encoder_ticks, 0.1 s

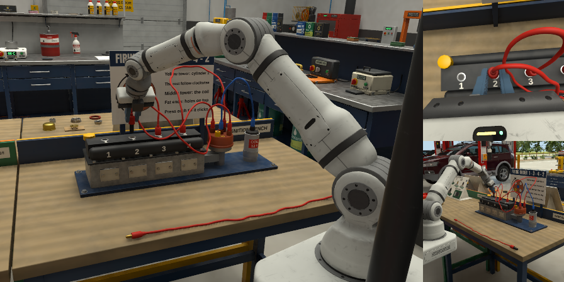R joints -15 45 66 -21 40 39, 826 154 219, 54 -10 -84, -19 -98 0, 20. Torso joints 555. Base. Camera -302 648 559, 77 -56 -32, -58 -82 4
1874,2559,2798,1804,2509,2491,20,555,0,0,2048

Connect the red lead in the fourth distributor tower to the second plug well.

1874,2559,2798,1804,2509,2491,0,555,0,0,2048
